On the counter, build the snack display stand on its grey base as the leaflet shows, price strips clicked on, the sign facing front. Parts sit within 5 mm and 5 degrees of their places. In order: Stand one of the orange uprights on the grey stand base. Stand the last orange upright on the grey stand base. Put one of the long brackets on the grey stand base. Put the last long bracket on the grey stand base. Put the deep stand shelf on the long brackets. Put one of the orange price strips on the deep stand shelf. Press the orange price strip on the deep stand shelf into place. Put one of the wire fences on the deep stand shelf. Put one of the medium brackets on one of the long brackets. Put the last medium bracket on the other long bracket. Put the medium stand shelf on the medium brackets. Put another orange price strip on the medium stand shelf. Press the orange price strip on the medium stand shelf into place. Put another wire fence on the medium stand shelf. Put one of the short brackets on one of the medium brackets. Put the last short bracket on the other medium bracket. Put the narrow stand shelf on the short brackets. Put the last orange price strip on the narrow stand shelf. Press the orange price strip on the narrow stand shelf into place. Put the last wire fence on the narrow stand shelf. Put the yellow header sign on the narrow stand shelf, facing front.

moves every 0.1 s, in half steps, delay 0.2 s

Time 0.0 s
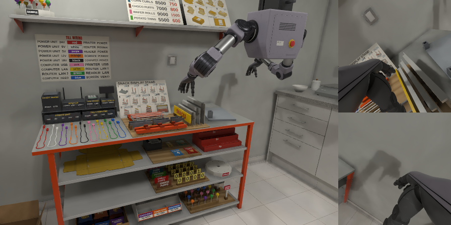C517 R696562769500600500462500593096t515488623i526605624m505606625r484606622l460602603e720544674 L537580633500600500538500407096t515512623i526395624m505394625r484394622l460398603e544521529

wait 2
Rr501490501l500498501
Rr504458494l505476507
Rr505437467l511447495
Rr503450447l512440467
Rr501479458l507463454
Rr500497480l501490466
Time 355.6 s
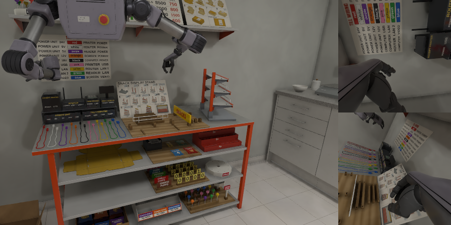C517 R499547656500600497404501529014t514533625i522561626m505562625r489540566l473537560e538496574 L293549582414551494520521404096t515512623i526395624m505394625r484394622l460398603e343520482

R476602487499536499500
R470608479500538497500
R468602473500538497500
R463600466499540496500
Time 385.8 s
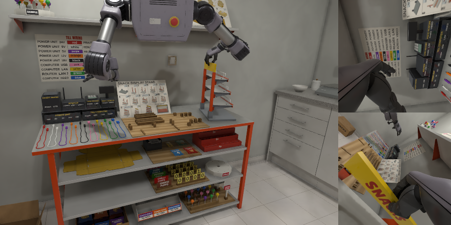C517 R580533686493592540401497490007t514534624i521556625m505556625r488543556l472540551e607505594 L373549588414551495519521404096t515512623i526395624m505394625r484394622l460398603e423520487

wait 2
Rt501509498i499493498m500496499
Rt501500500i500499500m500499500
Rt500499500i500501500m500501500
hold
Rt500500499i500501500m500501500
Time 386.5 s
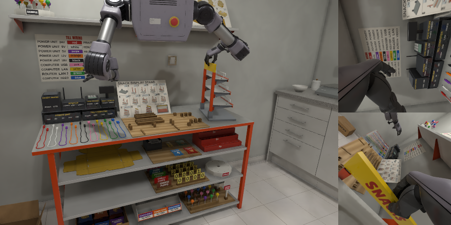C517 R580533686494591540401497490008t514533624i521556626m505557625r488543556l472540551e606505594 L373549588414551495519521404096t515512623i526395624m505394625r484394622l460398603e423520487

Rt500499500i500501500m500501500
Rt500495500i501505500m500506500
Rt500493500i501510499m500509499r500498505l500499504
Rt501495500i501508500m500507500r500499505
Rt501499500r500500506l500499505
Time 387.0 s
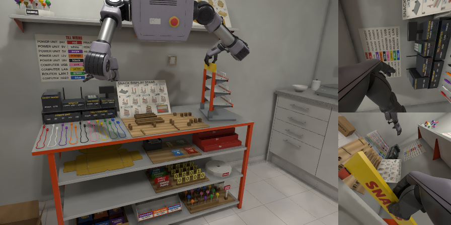C517 R580533686494592540401497490014t514531624i521559626m505560625r488543556l472540551e606506594 L373549588414551495519521404096t515512623i526395624m505394625r484394622l460398603e423520487

Rr500499505l500499504
Rr500499505l500499504
Rr500499503
hold
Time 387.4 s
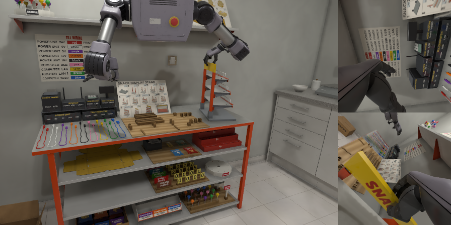C517 R580533686494592540401497490025t515527624i522567625m505567625r489541563l473539557e606506594 L373549588414551495519521404096t515512623i526395624m505394625r484394622l460398603e423520487

hold
R500482500
R503462500
R508444503501502499500
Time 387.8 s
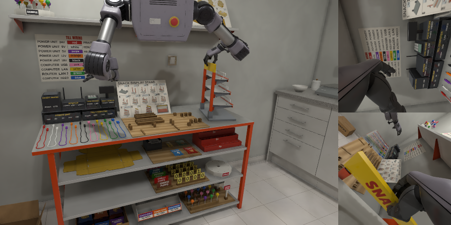C517 R580533686493592540401497490025t515527624i522567625m505567625r489540566l473538559e606506594 L373549588414551495519521404096t515512623i526395624m505394625r484394622l460398603e423520487

R520440506500504497500
R548446509500510492500
R576458509500516486500
R593476506499520482500
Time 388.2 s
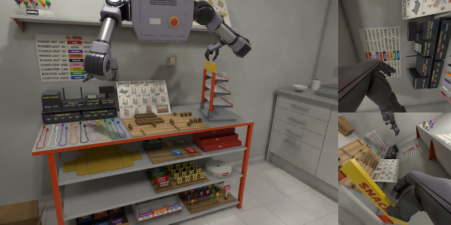C517 R583521687496591540400499492025t515527624i522567625m505567625r489540566l473538559e609501595 L373549588414551495519521404096t515512623i526395624m505394625r484394622l460398603e423520487

R599486503499522482500t500498500i500502500m500502500
R605492500500524480500t500494500i500505500m500506500
R605494500500524480500t500491500i501508500m500509500
R603494499499522479500t500489500i501510500m500510500
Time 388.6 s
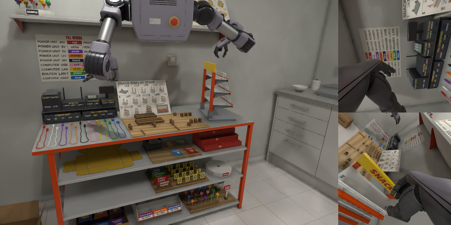C517 R603516688513591539401511507027t515526624i522568625m505568625r489540566l473538559e613493595 L373549588414551495519521404096t515512623i526395624m505394625r484394622l460398603e423520487

R599492497500522480500t500489500i501511500m500511500
R589492496500520483500t500489500i501511500m500511500
R575490496500518486500t500489500i501511500m500511500
R561490499501514487500t500489500i501511500m500511500
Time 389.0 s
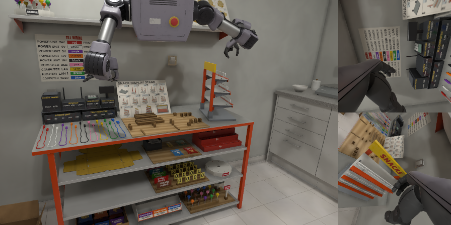C517 R625515688531588535406525522053t515513624i524581626m505581625r489540566l473538559e616488593 L373549588414551495519521404096t515512623i526395624m505394625r484394622l460398603e423520487

R544492499501510490500t500489500i501511500m500511500
R524496499501506496500t500489500i501510500m500511500
Rt500489500i501510500m500511500
Rt500490499i501507499m500509500
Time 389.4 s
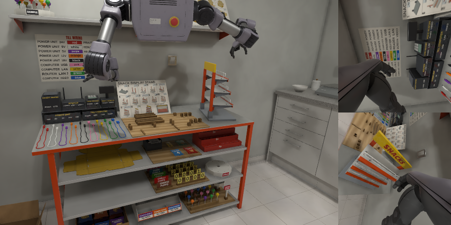C517 R637513687541585533410531531081t515499624i525595626m505595626r489540566l473538559e617486594 L373549588414551495519521404096t515512623i526395624m505394625r484394622l460398603e423520487

Ri501505499
hold
hold
Rm500501500
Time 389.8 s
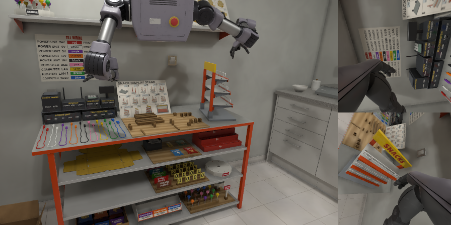C517 R637513687541585533410531532096t515488623i526605624m505605626r489540566l473538559e617486594 L373549588414551495519521404096t515512623i526395624m505394625r484394622l460398603e423520487

hold
hold
hold
hold
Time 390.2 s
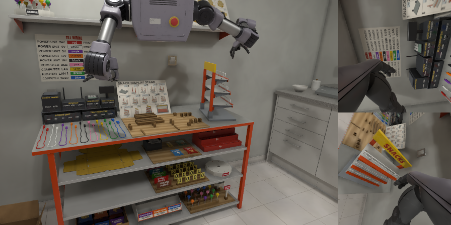C517 R637513687541585533410531532096t515488623i526605624m505606626r489540566l473538559e617486594 L373549588414551495519521404096t515512623i526395624m505394625r484394622l460398603e423520487

hold
hold
hold
hold
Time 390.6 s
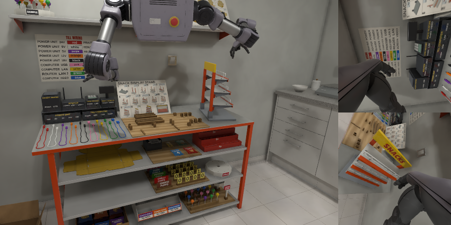C517 R637513687541585533410531532096t515488623i526605624m505606626r489540566l473538559e617486594 L373549588414551495519521404096t515512623i526395624m505394625r484394622l460398603e423520487

done
